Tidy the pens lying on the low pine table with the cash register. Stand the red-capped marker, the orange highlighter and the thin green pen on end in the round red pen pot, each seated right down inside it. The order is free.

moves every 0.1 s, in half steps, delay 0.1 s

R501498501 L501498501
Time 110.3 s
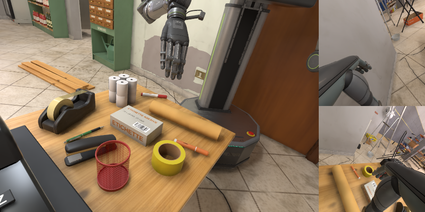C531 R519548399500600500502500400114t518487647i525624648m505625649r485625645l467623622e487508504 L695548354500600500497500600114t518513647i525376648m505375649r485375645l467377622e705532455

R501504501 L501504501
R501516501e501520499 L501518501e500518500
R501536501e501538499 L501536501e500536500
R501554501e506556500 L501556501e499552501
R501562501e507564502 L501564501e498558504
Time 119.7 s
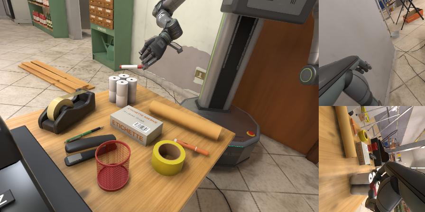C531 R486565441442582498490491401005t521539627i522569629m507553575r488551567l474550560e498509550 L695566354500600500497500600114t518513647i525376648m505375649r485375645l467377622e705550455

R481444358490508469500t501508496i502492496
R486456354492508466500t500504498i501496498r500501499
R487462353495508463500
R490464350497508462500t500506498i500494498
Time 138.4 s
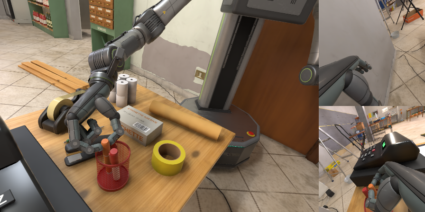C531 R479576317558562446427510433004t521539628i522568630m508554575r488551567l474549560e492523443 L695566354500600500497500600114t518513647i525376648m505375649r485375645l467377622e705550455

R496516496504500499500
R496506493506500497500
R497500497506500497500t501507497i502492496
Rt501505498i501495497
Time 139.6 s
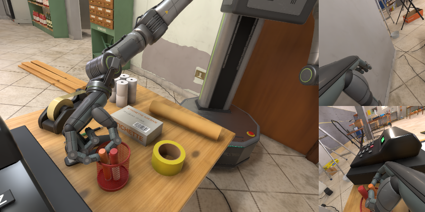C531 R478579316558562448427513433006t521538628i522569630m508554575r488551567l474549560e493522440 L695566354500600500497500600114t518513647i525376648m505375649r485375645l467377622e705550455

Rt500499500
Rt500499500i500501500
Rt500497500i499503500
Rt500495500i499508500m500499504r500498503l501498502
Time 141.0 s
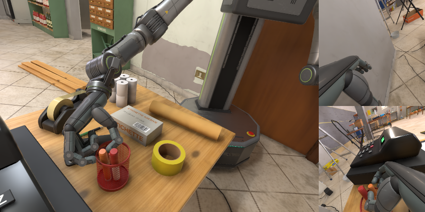C531 R478579316558562448427513433012t521534628i521577630m508552588r488548578l475547570e493522440 L695566354500600500497500600114t518513647i525376648m505375649r485375645l467377622e705550455

R501480501
R501460501
R498432507500502500500
R494414514503502500500
R485426531514508500500
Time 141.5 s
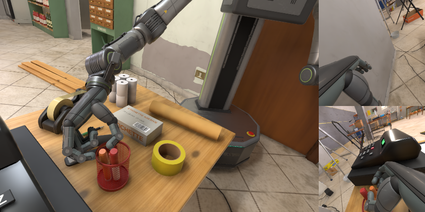C531 R478575316558562448426513433013t521534628i521578630m508552588r488548578l475547571e492521441 L695566354500600500497500600114t518513647i525376648m505375649r485375645l467377622e705550455

R478454543527514502500
R473484553535522502500
R473504556540526504500
R476514556538530505500
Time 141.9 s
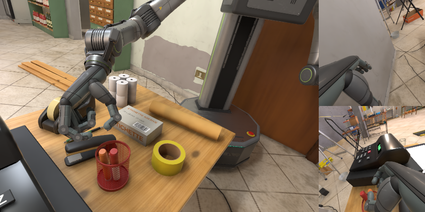C531 R474567323554570452421521442014t521534628i521578630m508552588r488548578l475547571e484518448 L695566354500600500497500600114t518513647i525376648m505375649r485375645l467377622e705550455

R477520557539530507500
R480522557538532508500
R483522558538532508500
R486522558538532508500
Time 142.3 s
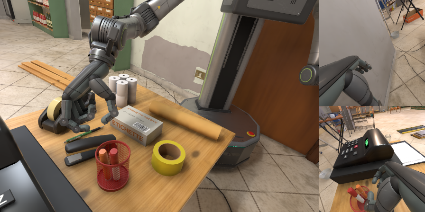C531 R470571332544580460412528462014t521534628i521578630m508552588r488548578l475547571e484518450 L695566354500600500497500600114t518513647i525376648m505375649r485375645l467377622e705550455

R488522558537534510500
R490522556537534510500
R490522556537534510500
R491522558537534510500
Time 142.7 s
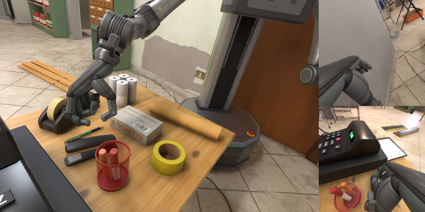C531 R467574340534588468406530481014t521534628i521578630m508552588r488548578l475547571e485519449 L695566354500600500497500600114t518513647i525376648m505375649r485375645l467377622e705550455

R491520558535534511500
R493520559536534512500
R493520559536534512500
R494522558535534511500
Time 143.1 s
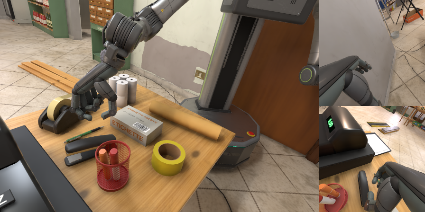C531 R464578351523595481403525508014t521534628i521578630m508552588r488548578l475547571e490522445 L695566354500600500497500600114t518513647i525376648m505375649r485375645l467377622e705550455

R496522559535536511500
R497524558535536511500
R496524556535536511500
R497524552535534511500
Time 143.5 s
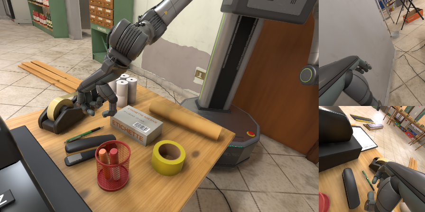C531 R463582359515599493405517527014t521534628i521578630m508552588r488548578l475547571e493523441 L695566354500600500497500600114t518513647i525376648m505375649r485375645l467377622e705550455

R497526547532530511500
R499524537527526511500
R501522527521520508500
R502514517514514506500
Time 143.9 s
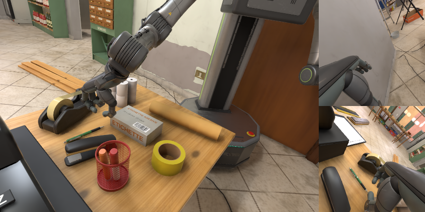C531 R462587368509599509412504547014t521534628i521578630m508552588r488548578l475547571e499524434 L695566354500600500497500600114t518513647i525376648m505375649r485375645l467377622e705550455

hold
hold
hold
hold
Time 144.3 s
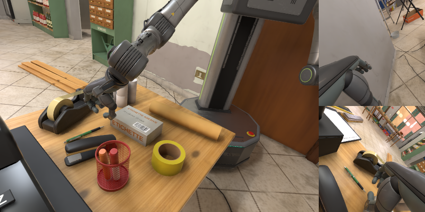C531 R462588370508599513414500551014t521534628i521578630m508552588r488548578l475547571e501523432 L695566354500600500497500600114t518513647i525376648m505375649r485375645l467377622e705550455

R494512508
R487528515500502500500
R482548519
R483558516
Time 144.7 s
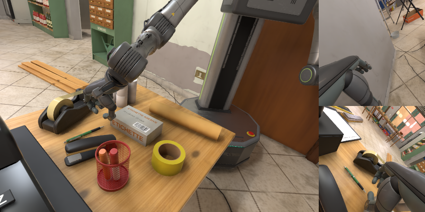C531 R460591371508599513414500552014t521534628i521578630m508552588r488548578l475547571e501524432 L695566354500600500497500600114t518513647i525376648m505375649r485375645l467377622e705550455

R488562511
R494558505
R498550504
R500540503t500502500i500498500
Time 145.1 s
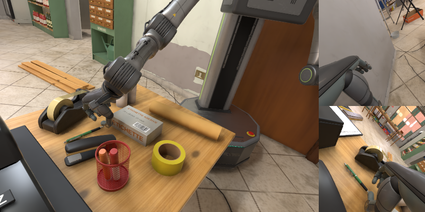C531 R458600372508599513415500552014t521534628i521578630m508552588r488548578l475547571e503524431 L695566354500600500497500600114t518513647i525376648m505375649r485375645l467377622e705550455

R501526501t500505500i500495500
R503516500i500495500
Ri501495500
Ri501494500
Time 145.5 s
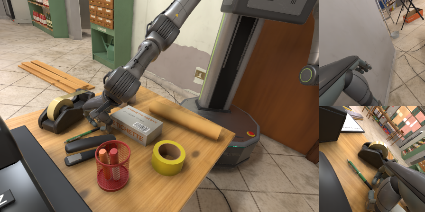C531 R458606372508599513415500552007t521538628i521574630m508552588r488548578l475547571e505524428 L695566354500600500497500600114t518513647i525376648m505375649r485375645l467377622e705550455

Rt500501500
Rt500502500i500495500
Rt500503500i500495500
Rt500504499i500495500
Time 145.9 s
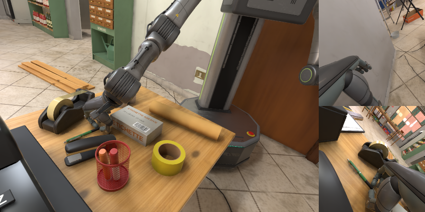C531 R458606372508599513415500552003t521539628i522568630m508552588r488548578l475547571e505524428 L695566354500600500497500600114t518513647i525376648m505375649r485375645l467377622e705550455

Rt500505499i501495500
Rt500500499i500499500
Rt500502499i500498499m500500499r500500499l500500499
Rt501504497i501496497m500500496r500500496l500500497
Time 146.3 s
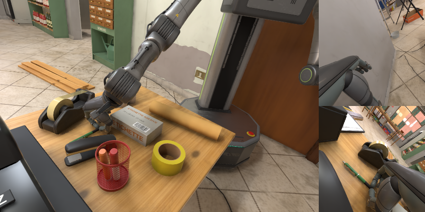C531 R458606372508599513415500552000t521542628i522564630m508552588r488548578l475547571e505524428 L695566354500600500497500600114t518513647i525376648m505375649r485375645l467377622e705550455

Rt501506497l501500497
Rt501507498i501495498m500500496r500500496l501501497
Rt501505499i500496499m500500496r500500497l501501497
R500486503m500500496r500500497
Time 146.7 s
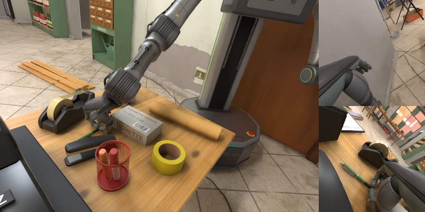C531 R459606372508599513415500552000t521543627i523564629m508552584r488548574l475547567e505524428 L695566354500600500497500600114t518513647i525376648m505375649r485375645l467377622e705550455

R500474503t501506497i501494497m500500496r500501497l500500497
R501452501500502500500m500500496r500501497
R503436497497506500500m500500496r500501497l500501497
R507426490490516498500
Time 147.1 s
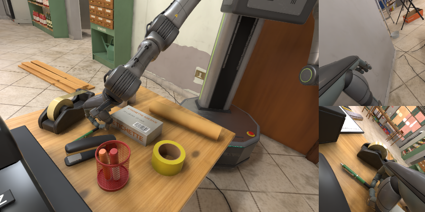C531 R458602372508599513415500552000t521543628i522564630m508552578r489549570l475548563e503524431 L695566354500600500497500600114t518513647i525376648m505375649r485375645l467377622e705550455

R510426485486526497500t501506498m500501497r499501498l500501498
R516426479480534491500
R520428475476538487500
R526432472475536480500m500501499r500502499l500501499
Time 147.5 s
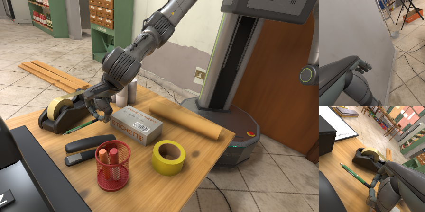C531 R460591369511599503423506563000t521543628i522564630m508553575r488549568l474549561e498521432 L695566354500600500497500600114t518513647i525376648m505375649r485375645l467377622e705550455

R528436471474534472500
R532442470474530467500
R533448468476528463500
R533452468476526460500
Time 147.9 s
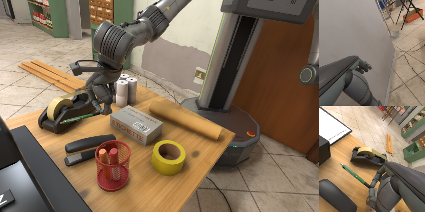C531 R465581364523596486437525574000t521544628i522564630m508554574r488551567l474550560e491516434 L695566354500600500497500600114t518513647i525376648m505375649r485375645l467377622e705550455

R533456468476526460500
R531456468474526461500
R529458470476528463500
R528460471476530463500
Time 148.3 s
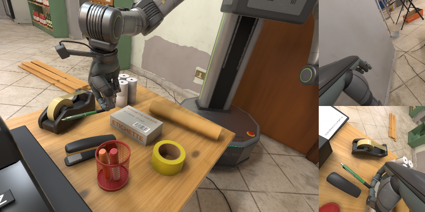C531 R470575358537589472453544577000t521544628i522564630m508554574r488551567l474550560e487512435 L695566354500600500497500600114t518513647i525376648m505375649r485375645l467377622e705550455

R526462470477532464500
R525464471477534464500
R525464471478534465500
R523466472480534464500
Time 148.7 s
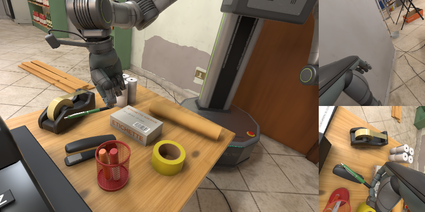C531 R475569352547574452479562576000t521544628i522564630m508554574r488551567l474550560e481508438 L695566354500600500497500600114t518513647i525376648m505375649r485375645l467377622e705550455

R523466472480534464500
R523466470478534463500
R525468468480532461500
R523468470480532461500
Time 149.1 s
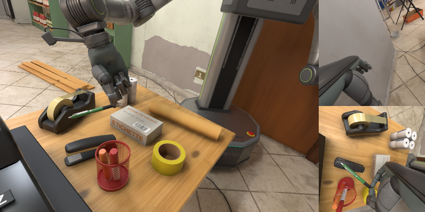C531 R479563346549559436505571570000t521544628i522564630m508554574r488551567l474550560e478507442 L695566354500600500497500600114t518513647i525376648m505375649r485375645l467377622e705550455

R525466468480532461500
R525466468480532461500
R525466468480530461500
R522468468480530461500
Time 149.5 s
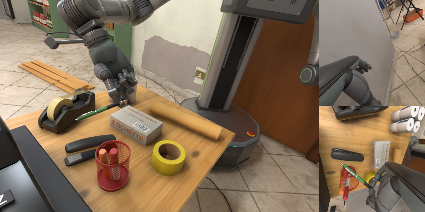C531 R482558341548544424528574561000t521544628i522564630m508554574r488551567l474550560e477507445 L695566354500600500497500600114t518513647i525376648m505375649r485375645l467377622e705550455

R522468468480530461500
R522468468481532460500
R522470468483532461500
R522470468483532461500
